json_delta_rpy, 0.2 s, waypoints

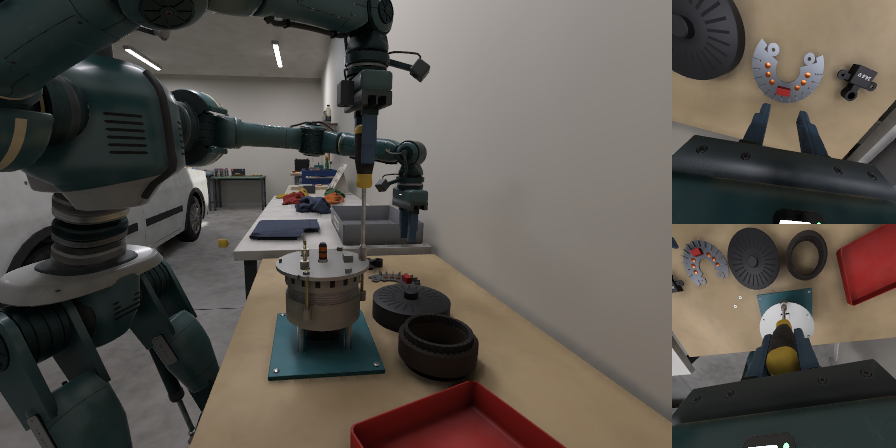R 506 33 333, -1 1 -100, 44 -90 -2, 29. L 574 339 134, 0 0 -100, -46 89 0, 38. Base. Camera 595 -518 327, -24 95 -19, 97 24 0

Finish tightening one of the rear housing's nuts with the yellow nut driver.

{"right": {"position": {"x": 0.0, "y": 0.0, "z": -2.0}, "rotation": {"roll": 0.0, "pitch": 0.0, "yaw": -11.0}, "grip": 0.00}, "left": {"position": {"x": 0.1, "y": 0.1, "z": -0.3}}}
